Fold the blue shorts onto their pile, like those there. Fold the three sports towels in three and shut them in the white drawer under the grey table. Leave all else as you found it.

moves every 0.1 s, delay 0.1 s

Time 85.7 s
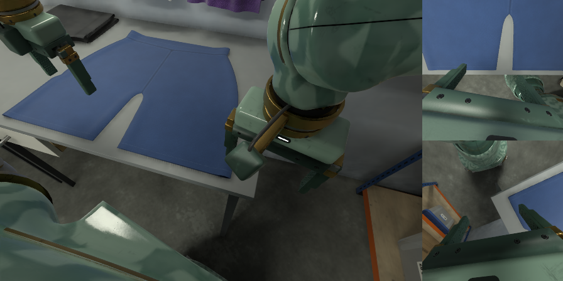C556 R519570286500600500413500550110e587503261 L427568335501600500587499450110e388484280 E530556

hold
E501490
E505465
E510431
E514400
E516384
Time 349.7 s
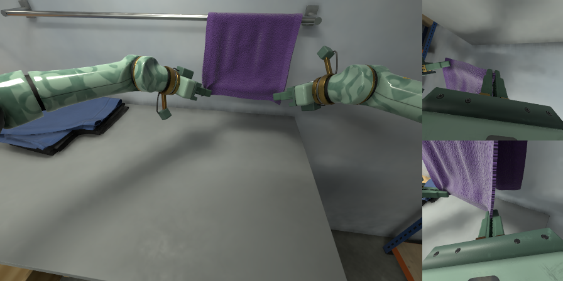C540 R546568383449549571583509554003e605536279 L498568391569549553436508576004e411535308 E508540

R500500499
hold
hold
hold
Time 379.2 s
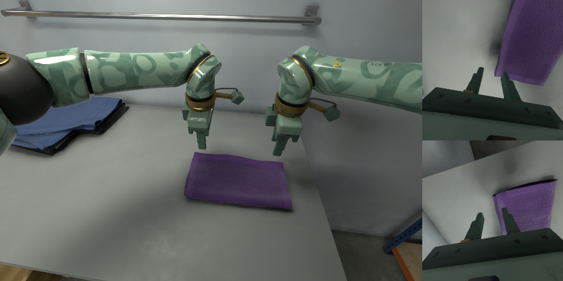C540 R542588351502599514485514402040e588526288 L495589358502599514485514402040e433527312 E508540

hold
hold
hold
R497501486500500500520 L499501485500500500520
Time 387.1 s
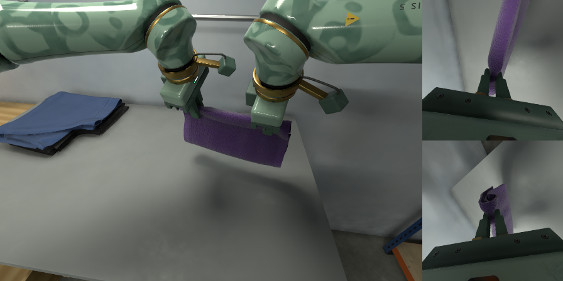C540 R530562336518591538463542417012e584506282 L492562353518591538462542417013e415514305 E508540

hold
hold
hold
hold
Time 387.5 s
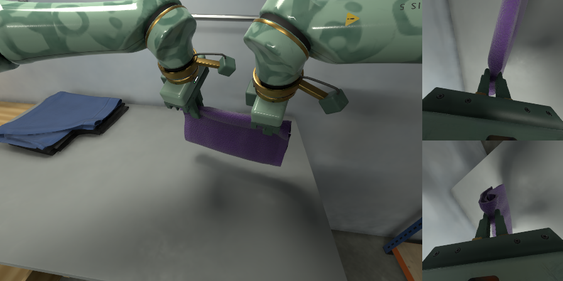C540 R530562336518591538463542417012e584506282 L492562353518591538462542417013e415514305 E508540

hold
B499501500
B495503501
B489507503
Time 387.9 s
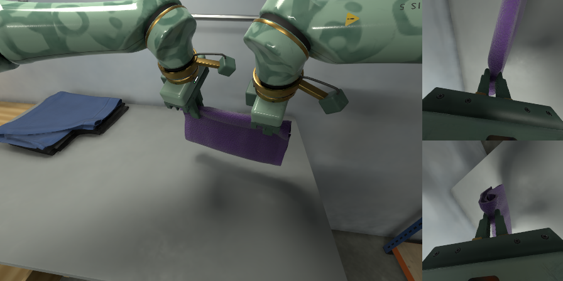C540 R530562336518591538463542417012e584506282 L492562353517591538462542417013e415514305 E508540

R499498498501501500500 B481512505
B473517507
B466522509
B460526510
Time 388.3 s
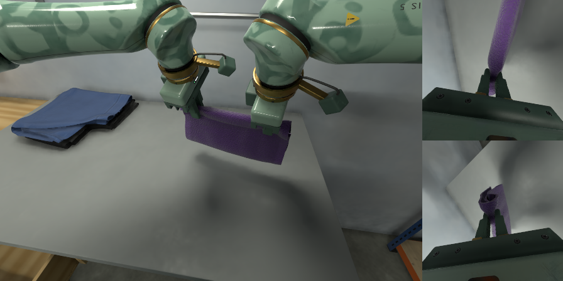C540 R529562336518591538462542418012e586506283 L492562353517591538462542417013e417514306 E508540

B455529511
L499499499 B451531512
B449532513
R500499499 B447533514
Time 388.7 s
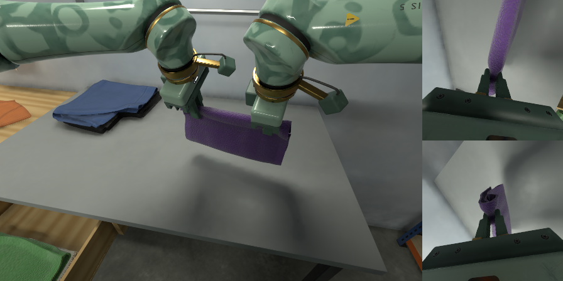C540 R530562336518591538462542418012e587506284 L492562353518591538462542417013e418514308 E508540

B446534514
L500499499501500500500 B446534514
B448533513
B451531513
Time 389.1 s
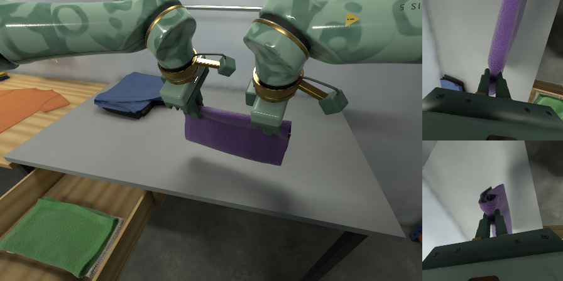C540 R530562336518591538462542418012e587506284 L492562353518591539462542418013e418514308 E508540

B455529512
B460526510
B465522509
B472518507
